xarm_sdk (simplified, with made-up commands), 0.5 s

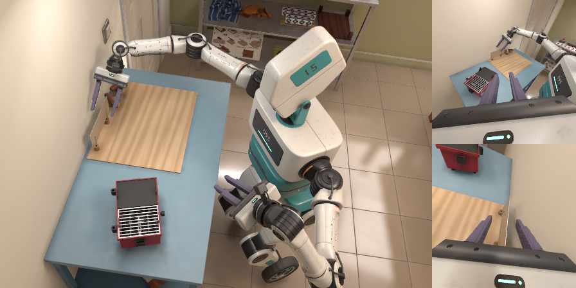R 631 -452 153, 48 46 -74, 83 -51 23, 69. L 409 189 444, 20 -85 -49, -91 -35 23, 30. Base. Camera 741 697 1434, -30 -52 -80, -91 40 8
right.set_servo_cartesian([631.2, -451.8, 152.6, 163.1, -38.9, 69.6])
right.set_gripper_position(459)
left.set_servo_cartesian([408.6, 188.8, 443.7, 155.0, -57.1, -47.5])
left.set_gripper_position(197)
base.move(0.0, 0.0, 0.0)

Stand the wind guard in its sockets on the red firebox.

right.set_servo_cartesian([637.3, -447.2, 109.5, 162.5, -38.9, 69.6])
left.set_servo_cartesian([408.8, 188.8, 443.7, 155.0, -57.1, -47.5])
